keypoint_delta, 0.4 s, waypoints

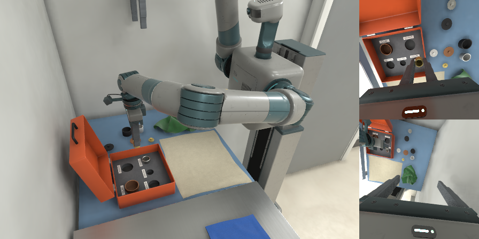R -169 235 1068, 0 100 0, -39 0 92, 128. L -165 619 741, -1 100 0, -32 0 95, 27. Base. Camera 749, 1 57 82, 100 -2 0

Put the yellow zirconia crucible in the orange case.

R500500499501500501501499501 L553523434503501494500500503 B500500500
